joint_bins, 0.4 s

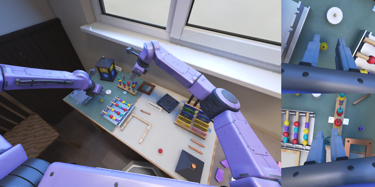R joints 83 3 108 60 63 90 -55, 589 119 179, 6 49 -87, 99 -14 -1, 15. L joints 143 49 12 114 -75 -37 -134, 521 319 72, 36 -7 -93, -18 -98 0, 33. Torso joints 676. Base. Head 7 52. Camera 125 10 625, 61 8 -79, 12 -99 0

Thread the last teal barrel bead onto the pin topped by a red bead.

135 103 128 85 131 126 114 0 122 127 126 126 123 133 129 89 128 128 128 128 128 128
